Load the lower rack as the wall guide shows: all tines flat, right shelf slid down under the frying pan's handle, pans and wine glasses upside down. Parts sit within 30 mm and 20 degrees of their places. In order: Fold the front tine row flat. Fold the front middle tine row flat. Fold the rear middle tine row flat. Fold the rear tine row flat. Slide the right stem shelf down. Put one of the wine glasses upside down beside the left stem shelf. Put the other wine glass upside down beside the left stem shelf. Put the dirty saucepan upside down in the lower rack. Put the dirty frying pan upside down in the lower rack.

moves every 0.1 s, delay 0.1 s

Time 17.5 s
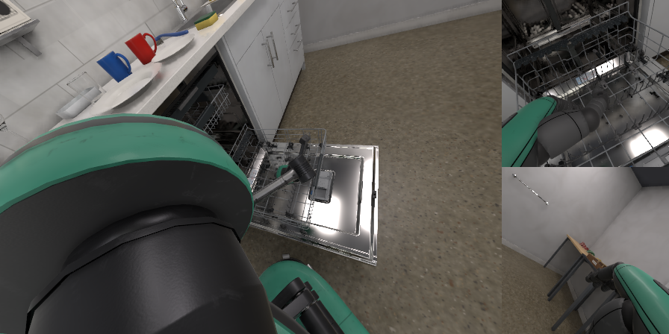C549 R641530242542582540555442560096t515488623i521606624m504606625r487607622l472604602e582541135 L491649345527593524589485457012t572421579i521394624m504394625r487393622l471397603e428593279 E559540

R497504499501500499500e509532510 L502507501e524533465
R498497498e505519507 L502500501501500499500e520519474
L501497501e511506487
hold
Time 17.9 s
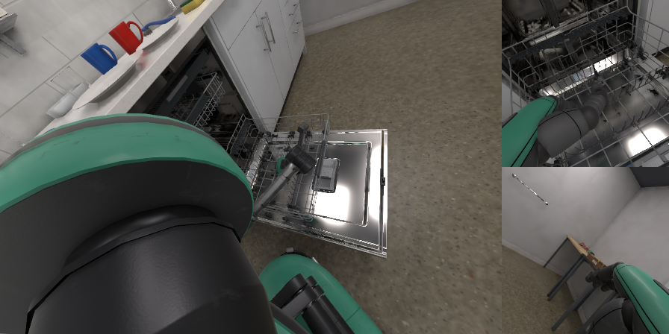C549 R635522241542581541554441561096t515488623i521606624m504606625r487607622l472604602e582542137 L485641342528593524590484458010t574419576i521394624m504394625r487393622l471397603e431595262 E559540

hold
hold
L501526500500499500500t499500500e490496515
L501549501t499500499e488495524
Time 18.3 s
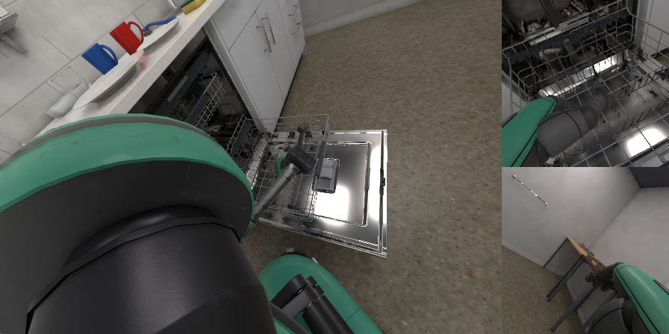C549 R636522241542581541554441561096t515488623i521606624m504606625r487607622l472604602e582543137 L486641342528593525589484458010t574419576i521394624m504394625r487393622l471397603e432595261 E559540

L498558501500499500500e496498518
L498551501500499500500t499500499e505503507
R500500500 L498544500t498500500e509504503
L500538499t499500500
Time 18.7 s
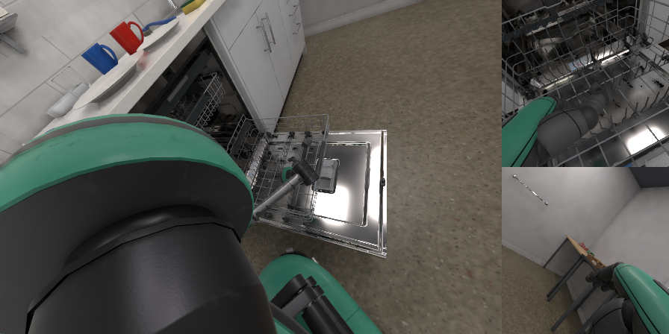C549 R636522241542581541554441561096t515488623i521606624m504606625r487607622l472604602e582543137 L486662343527593526590485459010t573419575i521394624m504394625r487393622l471397603e431595268 E559540

L511525495t501500500
L523514491e516505506
L527512491e515504513
L523517493l498498500e516504512
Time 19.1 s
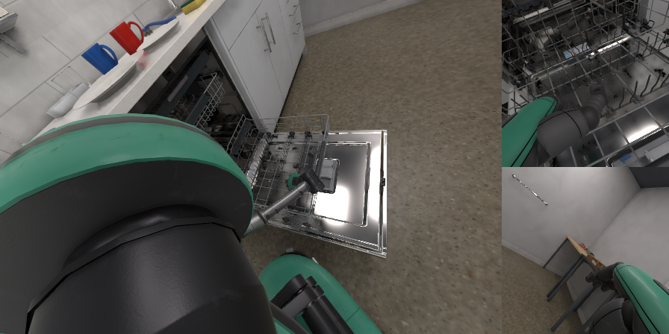C549 R636522241542581541554441561096t515488623i521606624m504606625r487607622l472604602e582543137 L490673341527593526590485460011t573419575i521392623m504394625r487393622l471397603e436597270 E559540

L515518492i500504501l497498499
L508513489i500504501l500499500
L501498488i500501500m497500500r500503501l502500500
L496484489t499500500m497500500r497509503
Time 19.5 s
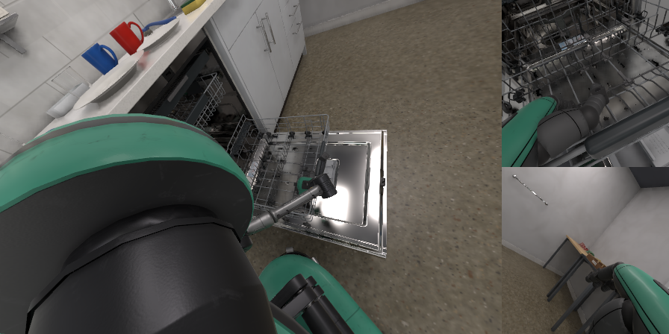C549 R636522241542581541554441561096t515488623i521606624m504606625r487607622l472604602e582543137 L497679338526593526590486459008t573419575i521397625m505394625r490388620l469395602e442598272 E559540

L494469495t501503500i500500501m496499500r495514504
L493459504t499502501m499499500r499504501l501500500
L485462511501499501500t499500500i500499500m501500500r501497499
L473471516502498503500t498498500i500498499m502500500r502494499
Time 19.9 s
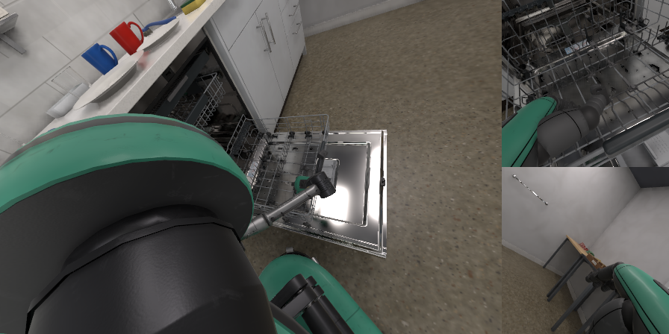C549 R636522241542581541554441561096t515488623i521606624m504606625r487607622l472604602e582543137 L495668336527593526590485459010t573421575i521397625m502394625r486399623l471396602e436597269 E559540

L459485521502498506500m502500500r501496499
L451495525503498508500
L448502526503497508500
L451505524503497507500t502500500
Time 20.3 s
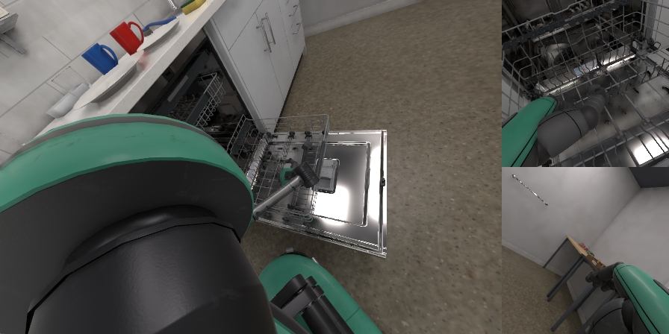C549 R636522241542581541554441561096t515488623i521606624m504606625r487607622l472604602e582543137 L480661344520594529592492461007t571419575i521398626m504394625r487394622l471396602e428593270 E559540

L466517516502498505500
L484529508e504501507
L499534500t501501501e512505506
L508528497e515507504
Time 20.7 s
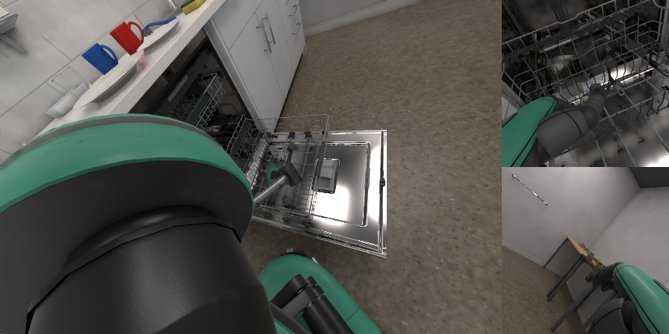C549 R636522241542581541554441561096t515488623i521606624m504606625r487607622l472604602e582543137 L466668352513594532593500464007t573419575i521399626m504394625r487393622l471396602e426592272 E559540

L518519492t501500500e518509501
L526512491i500495499e520509501
L527516491i500494498l498504503
L521519494l498505503
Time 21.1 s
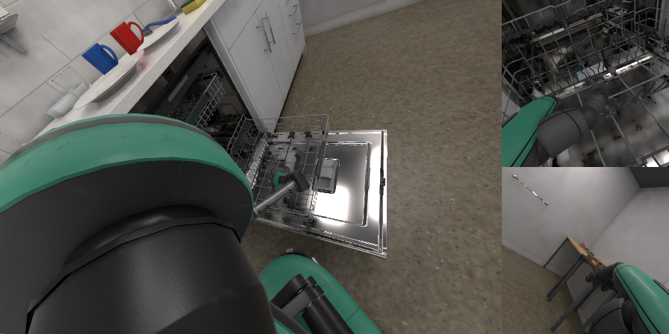C549 R636522241542581541554441561096t515488623i521606624m504606625r487607622l472604602e582543137 L472676349512594532593500464008t574419576i521397625m504394625r487393622l471395602e432595273 E559540

L510516490t499500500i500499500m500501500l499501501
L501506486m501503500r500503501l502497499
L494489490t499500500m500506501r499507502l502496498
L487476500500498501500i500501500m498507501r495510503
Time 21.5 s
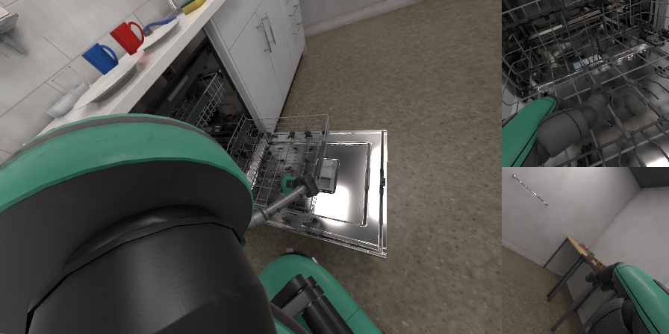C549 R636522241542581541554441561096t515488623i521606624m504606625r487607622l472604602e582543137 L477681346512594533593501463011t573419576i521393624m505392625r491390620l470398603e437597273 E559540

L475479515503496507500t499500500m498503501r494505501l501499500
L465494523505494513500t501500500m499498500r498499500l501500500e500498515
L456507526506493517500i500502501m500496500r501495499
L455510527507493517500r503495499
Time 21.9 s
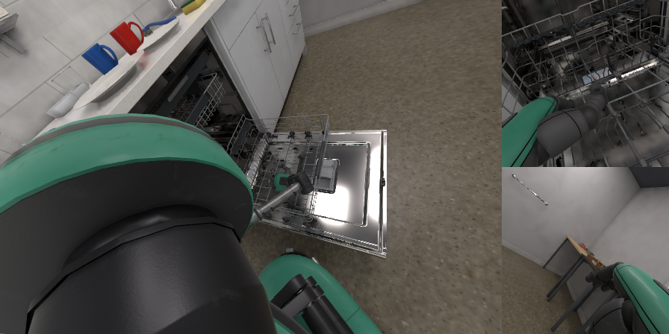C549 R636522241542581541554441561096t515488623i521606624m504606625r487607622l472604602e582543137 L468675350502593536594510468008t573419576i521395624m503397626r485399623l471396602e434595274 E559540

L459509521505496511500i500501500r502497499
L464505516502498505500i500499499
L467503512i500498499
L469503512i500501501
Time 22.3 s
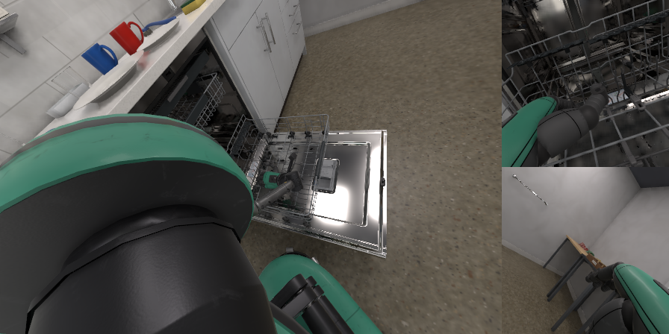C549 R636522241542581541554441561096t515488623i521606624m504606625r487607622l472604602e582543137 L450679359485590541593527475008t574419576i521396624m503394626r487394622l471396602e435595279 E559540

L473509512i500503501
L476515511i500501501m501496499r500498500
L480515504t499500500i500498499m502492498r500496499
L486508496i500498500m503491497r500499500
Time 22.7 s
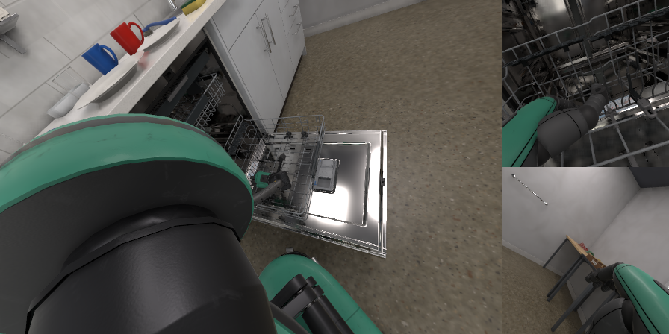C549 R636522241542581541554441561096t515488623i521606624m504606625r487607622l472604602e582543137 L439682364484590541593528476007t574419576i521397625m503396626r487394622l471397603e434594282 E559540

L492490493i500499500m502495498
L497474495500501501500m499501500e476492492
L497467499499503505500t499500500m497506502
L494469502498505510500t501500500i500499500m495509503r500500499
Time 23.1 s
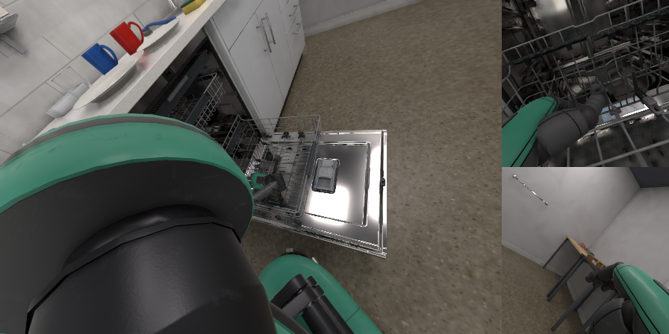C549 R636522241542581541554441561096t515488623i521606624m504606625r487607622l472604602e582543137 L435679362484590542593528475011t573419576i521395624m506390624r487393622l471397603e429592280 E559540

L488476504497508516500m495509503
L483483504496511522500m499502501r500494497
L481488504495512524500m502496499r501487496
L481491504495511523500r501488496
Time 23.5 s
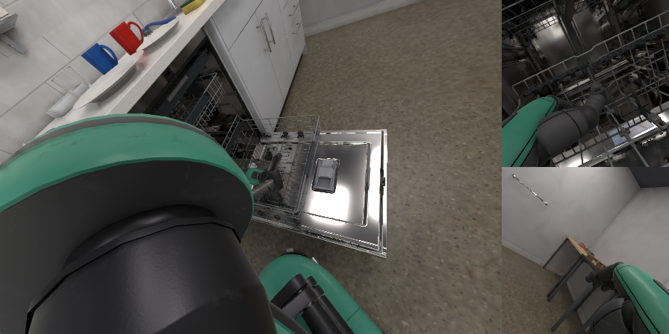C549 R636522241542581541554441561096t515488623i521606624m504606625r487607622l472604602e582543137 L431669363470587540582545464006t574419576i521396625m501399627r487396622l471397603e423589281 E559540

L479500505497507515500r500498500
L477510507499503507500m501498499r500505502
L477516508500501502500r500507503
L479518509
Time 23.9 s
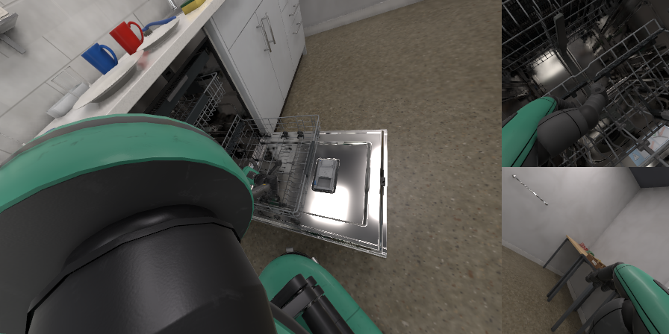C549 R636522241542581541554441561096t515488623i521606624m504606625r487607622l472604602e582543137 L421669365456580540566560454009t574419576i521396625m503394626r488388620l471397603e422588284 E559540

L485520506t499500500
L493523503
L502522499
L508519496
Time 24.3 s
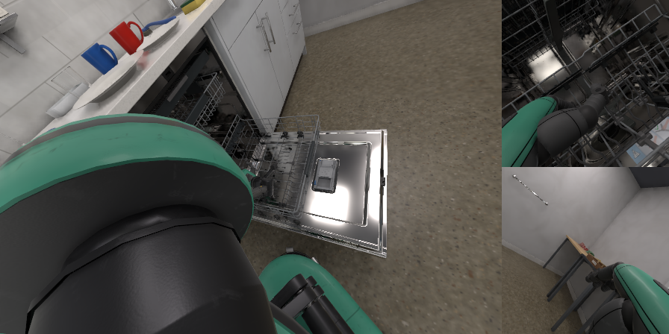C549 R636522241542581541554441561096t515488623i521606624m504606625r487607622l472604602e583543137 L415677368455580541565560454009t573419576i521396625m504393625r488393621l471397603e428590287 E559540

L517514492t501501500
L524511488499500499500t498501500
L527513485497502494500t498500500i499503501
L523514485496503488500t500499500i496506502l498499500
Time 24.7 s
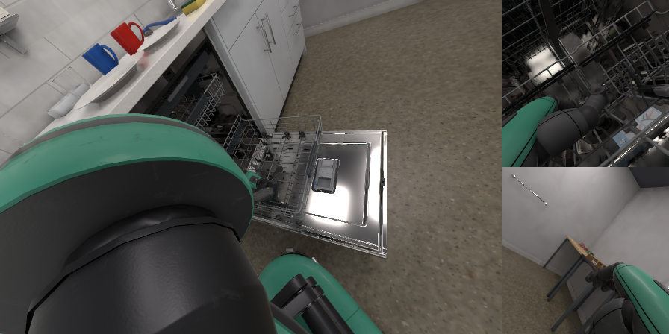C549 R636522241542581541554441560096t515488623i521606624m504606625r487607622l472604602e582543137 L421682367456580540565560453011t573420576i523392623m504393625r488393621l471397603e435593289 E559540

L516513486495503484500t501500500i493505501l497499500
L511510486495503483500t501500500i492503500m500501500l497500500e477492490
L504499485497502488500i492500499l498502502
L499486485i493498499m499502501l500503502
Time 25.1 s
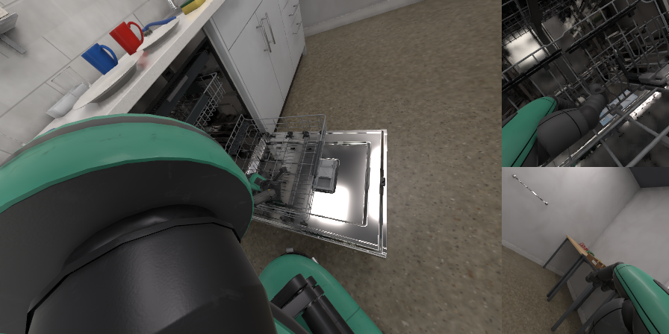C549 R636522241542581541554441561096t515488623i521606624m504606625r487607622l472604602e582543137 L430686363473590536572543445008t573419575i521397625m505393625r488393622l466396602e429591285 E559540

L498471489i494502500m498501501l503502502
L500457496i495503501m497500501l505501501
L505452509504498498500t499500500i499501501m496498500l505499499
L508451520505498496500i499500500m499499499l506496497e481485504
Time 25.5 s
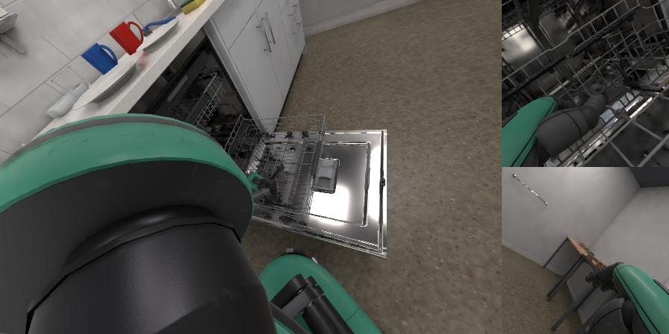C549 R636522241542581541554441561096t515488623i521606624m504606625r487607622l472604602e582543137 L431677360478592534573538443007t573419575i520400626m503395626r488393622l466399604e419586281 E559540

L511454531506498493500i503495498m501499499l503496498e487487510
L513456540508498491500m502500500l501499500e493491513
L513457543508498490500t501500500m502500500e498493514
L513460541508498490500l501500500e500495514
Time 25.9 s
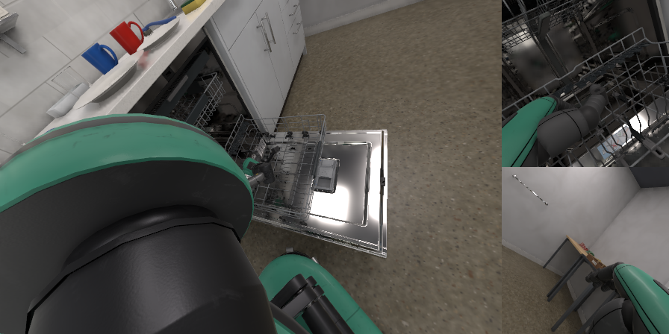C549 R636522241542581541554441561096t515488623i521606624m504606625r487607622l472604602e582543137 L436658372485590541578536448007t572419575i520399626m503393625r488393622l471395602e413581284 E559540

L508473527t501500500
L503490510t501500500
L500498501501500499500
Ll501500500
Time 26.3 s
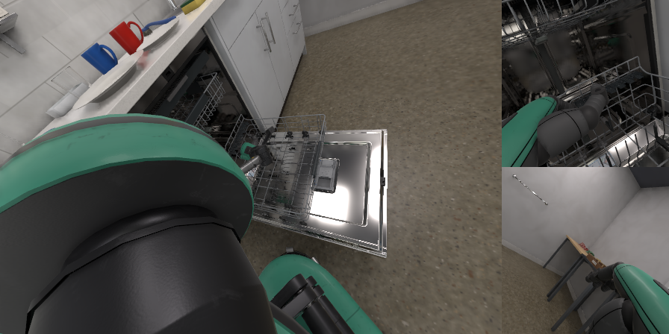C549 R636522241542581541554441561096t515488623i521606624m504606625r487607622l472604602e582543137 L439647383492588547581533452008t573419576i520399626m504394625r488393622l471396602e413580288 E559540

L499500499500500500500
hold
Lt499500500
L501501497499500498500
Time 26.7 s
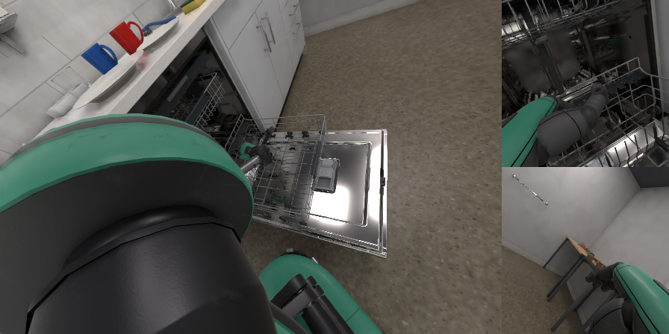C549 R636522241542581541554441561096t515488623i521606624m504606625r487607622l472604602e582543137 L439647383493588547582532452008t574419576i520399626m504394625r488393622l471396602e413580288 E559540

L505506483495498491500
L508512467490495482500t499500500
L510514457487494477500t498499500e489498471
L511515457486494477500t499500500e489496472
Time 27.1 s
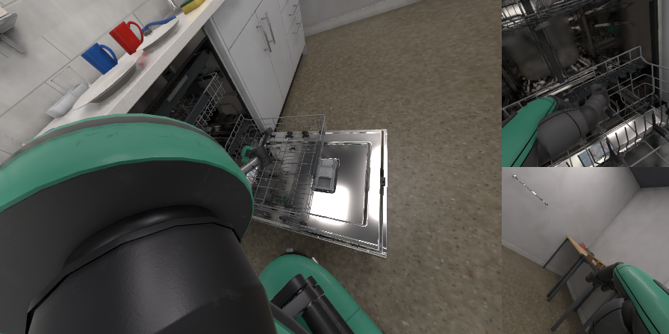C549 R636522241542581541554441561096t515488623i521606624m504606625r487607622l472604602e582543137 L441650376502591541586519453008t573419576i520399626m504394625r488393622l471396602e411580283 E559540

L508520464489496481500t501500500e494498478
L505527473492497486500
L500532485495498492500
L497532494t501500500
